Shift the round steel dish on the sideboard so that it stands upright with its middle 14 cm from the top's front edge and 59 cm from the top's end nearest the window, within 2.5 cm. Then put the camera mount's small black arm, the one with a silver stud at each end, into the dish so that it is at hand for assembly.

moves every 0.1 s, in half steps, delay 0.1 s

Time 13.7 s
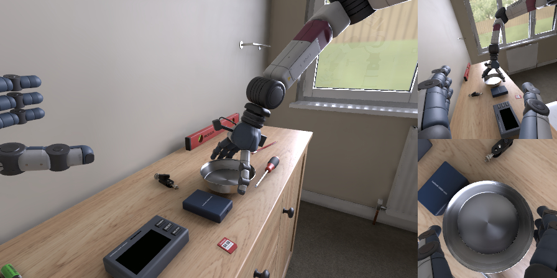C520 R510572380460591490477500597126t500407634i523590636m500590636r477590636e589464402 L451515310564507576572529437126t500576645i523426647m500426647r477426647e452461216

R500480500
R502462501
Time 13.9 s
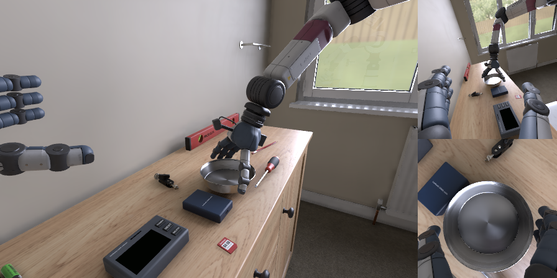C520 R510570380460591490477500597126t500407634i523591636m500591635r477591636e591464402 L451515310564507576572529437126t500576645i523426647m500426647r477426647e452461216

R497448500
R491438498
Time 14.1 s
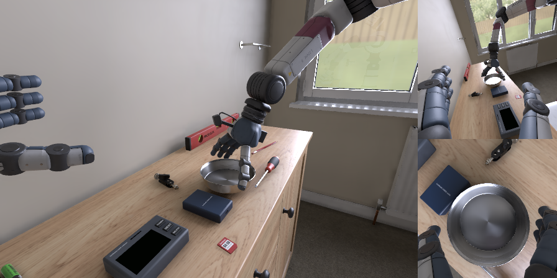C520 R510566380460591491477500597126t500407634i523591636m500591635r477591636e593461402 L451515310564507576572529437126t500576645i523426647m500426647r477426647e452461216

R484440498
R473456499
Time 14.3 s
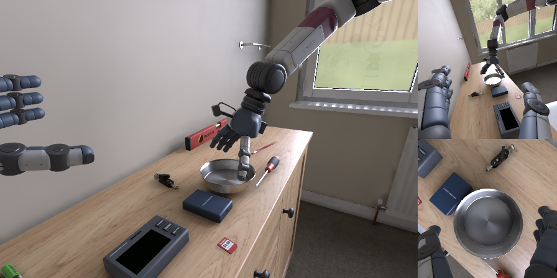C520 R509559380460591491477500597126t500407634i523591636m500591635r477591636e594457402 L451515310564507576572529437126t500576645i523426647m500426647r477426647e452461216

R467476497
R476490499
